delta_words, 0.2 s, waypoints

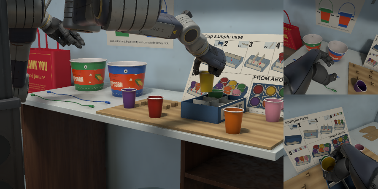R 215 168 1267, -9 73 68, 99 0 13, 34, tips 15 12 124, 15 80 126, 6 44 72, -10 40 63, -21 39 57. L -232 88 1443, 70 71 -6, -8 0 -100, 28, tips 15 -25 124, 23 -68 126, 7 -69 125, -10 -40 66, -21 -39 59. Base. Camera 319, 0 19 98, 100 1 0

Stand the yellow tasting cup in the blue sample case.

R left 1 down 15 close 2t500501500i500498500m500500500r500500501l500499502 L right 0 close 1t500500500m500500500r500500500l499500500 B500500500
